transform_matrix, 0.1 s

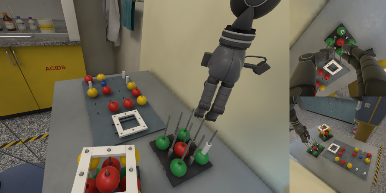R 917 -358 229, 0 0 -100, -67 -75 0, 24, tips 0 -24 176, 15 23 178, -15 22 178. Base. Camera 628 -567 471, 34 74 -59, 93 -35 9
matrix: 0.746 -0.666 0.000 0.917 -0.666 -0.746 -0.004 -0.358 0.002 0.003 -1.000 0.229; gripper: 0.024; thumb: 0.000 -0.024 0.176; index: 0.015 0.023 0.178; middle: -0.015 0.022 0.178
base: 0.000 0.000 0.000

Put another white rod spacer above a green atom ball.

matrix: 0.676 -0.737 0.000 0.884 -0.737 -0.676 -0.003 -0.301 0.002 0.002 -1.000 0.230; thumb: 0.000 -0.024 0.177; index: 0.015 0.022 0.178; middle: -0.015 0.023 0.178
